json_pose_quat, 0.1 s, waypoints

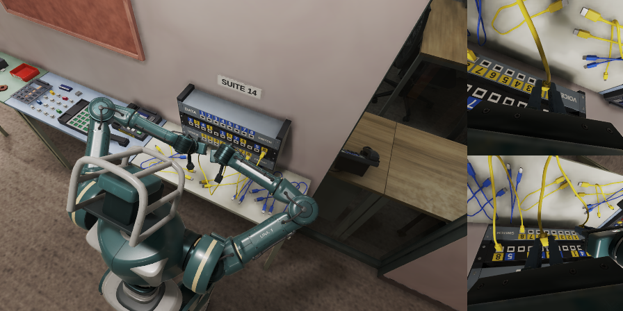R 444 -73 1029, 48 21 -85, -40 92 0, 14. L 497 76 945, 59 -1 -81, -13 99 -11, 14. Base. Camera -128 -345 1929, 54 23 -81, 44 -90 4
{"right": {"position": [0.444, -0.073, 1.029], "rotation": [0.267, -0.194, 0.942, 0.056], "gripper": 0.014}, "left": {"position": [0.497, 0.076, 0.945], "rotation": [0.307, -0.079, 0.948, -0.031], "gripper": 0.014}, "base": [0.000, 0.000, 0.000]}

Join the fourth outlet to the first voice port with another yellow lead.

{"right": {"position": [0.444, -0.073, 1.030], "rotation": [0.267, -0.195, 0.942, 0.056], "gripper": 0.000}, "left": {"position": [0.513, 0.104, 0.920], "rotation": [0.373, -0.010, 0.928, -0.008], "gripper": 0.000}}
